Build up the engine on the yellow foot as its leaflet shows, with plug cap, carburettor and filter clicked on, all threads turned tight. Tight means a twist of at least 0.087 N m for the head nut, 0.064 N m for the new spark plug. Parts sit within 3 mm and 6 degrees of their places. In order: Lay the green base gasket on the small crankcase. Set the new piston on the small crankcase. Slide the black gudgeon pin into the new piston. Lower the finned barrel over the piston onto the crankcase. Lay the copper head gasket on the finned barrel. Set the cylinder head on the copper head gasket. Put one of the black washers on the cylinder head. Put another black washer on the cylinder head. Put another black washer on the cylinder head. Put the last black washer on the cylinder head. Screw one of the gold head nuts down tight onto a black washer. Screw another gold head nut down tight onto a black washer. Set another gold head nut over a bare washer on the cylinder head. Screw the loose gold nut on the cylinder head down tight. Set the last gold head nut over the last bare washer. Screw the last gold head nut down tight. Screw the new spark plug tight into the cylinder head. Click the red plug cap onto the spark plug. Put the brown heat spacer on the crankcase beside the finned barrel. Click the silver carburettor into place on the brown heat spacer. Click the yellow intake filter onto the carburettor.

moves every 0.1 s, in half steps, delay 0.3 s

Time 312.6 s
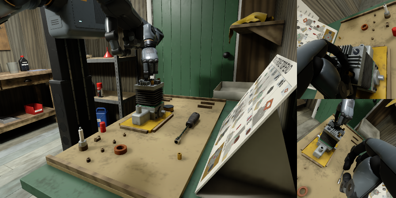C515 R481503367500600500551500586000t518536607i525557609m506544575r487540567e392469378 L495530443499600501477499597001t517466607i525441608m506456566r487459559e509483556

L497502503502380496500t501499499i500502499e417554398
L497502501503442497500t502496497i500503497m500500498r500499498
L500502500501536498500t502495498i500502498m500500497r500500497
L503502499501598498500i500503498m500500497r500500497e572456579
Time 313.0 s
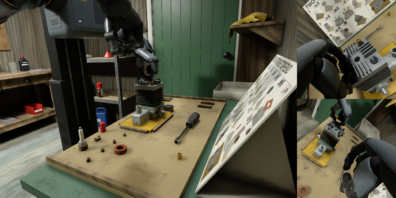C515 R481503367500600500551500586000t518536607i525557609m506544575r487540567e392469378 L495530444499600498406499533000t516466608i525444610m506456575r487460567e486504538

L504500500501616498500m500500497r500500497
L503502497500620500500t501495499i500504498m500500497r500500497
L502502496499622502500t501495498i500505497m500500497r500500497e581408559
L502502496499618502500
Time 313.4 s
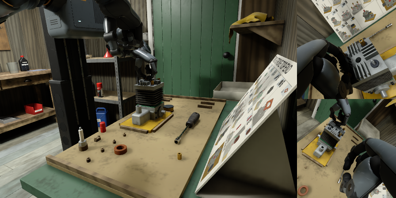C515 R481503366500600500551500586000t518536607i525557609m506544575r487540567e392469378 L495530444500600499413500550000t517465607i525444609m506456572r487460564e492500544

L502500496499614502500t501494498i499506497m500500497r500499498
L502500496499608502500
L502500496499602502500t502493498m500500497r500499498
L502502496500600500500
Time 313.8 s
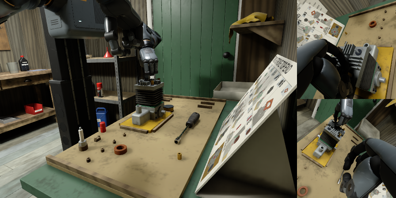C515 R481503367500600500551500586000t518536607i525557609m506544575r487540567e392469378 L495530443501600500494500600000t517465607i525444608m506456568r487460560e513476555

L500502496502602501500e527462427
L498502495501604503500m500499498r500499498
L497500497501610503500
L496500498499616502500t501494498
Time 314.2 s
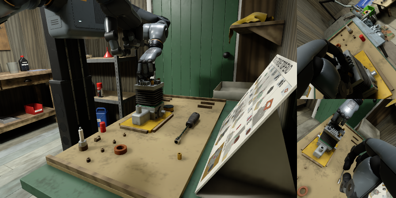C515 R481503367500600500551500586000t518536607i525557609m506544575r487540567e392469378 L495530443501600500557499582000t517464607i525444609m506456565r487458558e522463547

L495500498500620500500t500497499i500503498m500500501r500500501
L494500499502618501500t500501500i500500499m500501501r500501501e481490388
L496500498502558501500t500502500i500499500
L499500497502472501500t500502500i500498500
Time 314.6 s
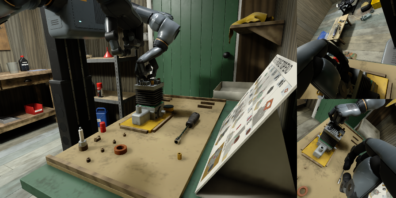C515 R481503367500600500551500586000t518536607i525557609m506544575r487540567e392469378 L494530443501600499599500516000t517464607i525443609m506455563r486457556e523462529

L502500501501420498500
L505498504500404500500
L505498502500402500500e510498588
L504498500500402500500t500499500i500501500m500501506r500501505
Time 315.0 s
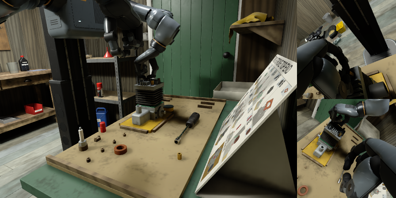C515 R481503366500600500551500586000t518536607i525557609m506544575r487540567e392469378 L493530442500600500598500479000t517466607i525442609m506456564r487458557e522461519

L503500499498402499500t500495500i499505500m500500511r500501509
L502502501498404499500i500500501m500500509r500501508
L501502503497406501500t500499500i500499500
L500502504497406501500t501499499i500502498r500500501
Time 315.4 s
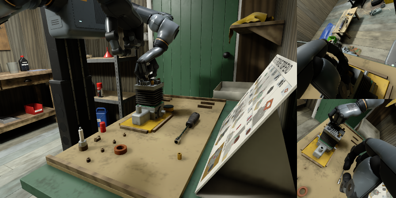C515 R481503367500600500551500586000t518536607i525557609m506544575r487540567e392469378 L495530442501600501583499556000t517466607i525442609m506457568r487459560e524461541

L497500503497454501500t501498499i499504498m500500498r500500498
L496500498498528499500m500500497r500500497
L500502496501578498500t501497499i500505498m500500497r500500497e527454451
L500502496500594500500t501496498m500500497r500500497
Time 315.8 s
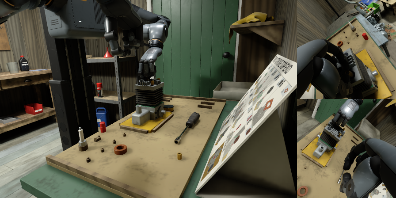C515 R481503367500600500551500586000t518536607i525557609m506544575r487540567e393469378 L495530443499600501531500595000t517464607i525442609m506456575r487460566e520466552

L497502497499596502500t501495498i500505497m500500497r500500497
L495500498499598502500m500500497r500500497
L495500498500600500500i499506497m500500497r500500497
L494500499502600501500t500494498m500500497r500499498
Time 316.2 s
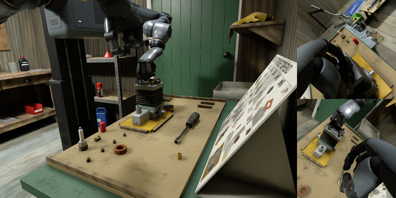C515 R481503366500600500551500586000t518536607i525557609m506544575r487540567e392469378 L495530442501600500576499566000t518464607i525443609m506456571r487460562e524459540

L496500500502598501500t500497499i500504499m500500499r500499500
L496502500502598501500t500499500i500501500m500500502r500500502e482492410
L497502501501550498500t500501500i500499500
L500500500501466498500t500502500i500498500
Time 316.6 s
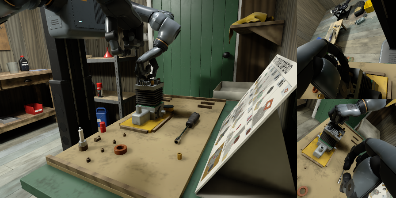C515 R481503367500600500551500586000t518536607i525557609m506544575r487540567e392469378 L494530442500600499600500508000t518465607i525443609m506456567r487459559e523460526

L504500502501404498500
L507500503500382500500e516500604
L506500505499384502500m500500502r500500501e511492602
L504500502499392502500r500500502
